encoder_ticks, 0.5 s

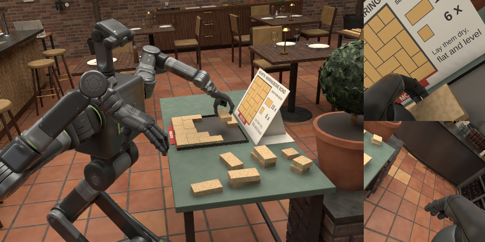R joints 108 81 -59 128 -78 91 -149, 329 -289 350, 0 0 -100, 94 35 0, 96, tips 15 -12 123, 21 106 124, 4 106 125, -13 107 122, -28 104 102. L joints 71 118 -87 123 56 -44 59, 280 563 100, 1 0 -100, -83 -56 -1, 51, tips 15 -14 125, 24 -80 125, 6 -80 125, -11 -42 56, -22 -42 51. Torso joints 268. Base. Camera 784 -969 783, -40 82 -41, 91 41 -7
3275,2970,1377,3507,1163,3084,355,96,15,-12,123,21,106,124,4,106,125,-13,107,122,-28,104,102,2854,3393,1053,3446,2686,1547,2714,51,15,-14,125,24,-80,125,6,-80,125,-11,-42,56,-22,-42,51,268,0,0,2048

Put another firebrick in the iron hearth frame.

3275,2968,1377,3506,1162,3085,355,96,15,-12,123,21,106,124,4,106,125,-13,107,122,-28,104,102,2782,3490,941,3283,2984,1823,2300,36,17,-45,117,23,-63,123,6,-65,121,-11,-43,56,-22,-42,51,268,0,0,2048
